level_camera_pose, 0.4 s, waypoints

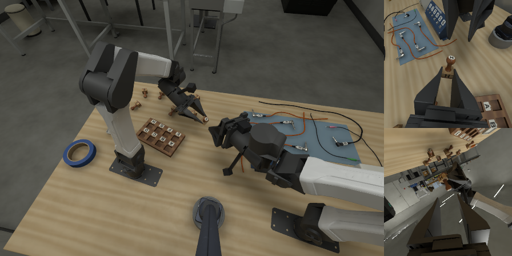R 80 475 319, -50 19 85, -86 -21 -46, 41. L 39 505 383, 68 59 -44, -67 26 -70, 24. Camera 1453, 0 83 56, 100 0 0
R520619330450519585414479454041 L510626346568559456433526430024

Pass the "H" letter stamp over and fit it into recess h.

R519619330450519585414479454038 L510626346568559456433526430022
